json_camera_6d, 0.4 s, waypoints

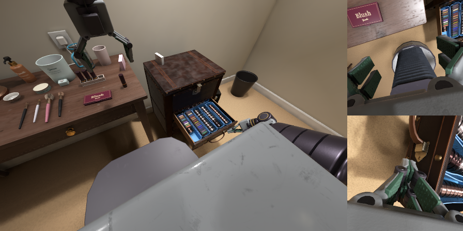R 423 112 856, -57 37 74, -42 -90 13, 0. L -203 -169 376, 0 62 79, 88 -38 29, 112. Camera 1151, 0 -61 -79
{"right": {"position": [0.423, 0.112, 0.856], "rotation": [-0.709, 0.235, -0.665, -0.422, -0.897, 0.132], "gripper": 0.000}, "left": {"position": [-0.203, -0.169, 0.376], "rotation": [-0.476, -0.693, 0.542, 0.880, -0.375, 0.293], "gripper": 0.112}}

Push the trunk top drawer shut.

{"right": {"position": [0.355, 0.009, 0.937], "rotation": [-0.810, 0.336, -0.480, -0.370, -0.929, -0.027], "gripper": 0.000}, "left": {"position": [-0.202, -0.169, 0.377], "rotation": [-0.477, -0.692, 0.542, 0.879, -0.376, 0.293], "gripper": 0.112}}
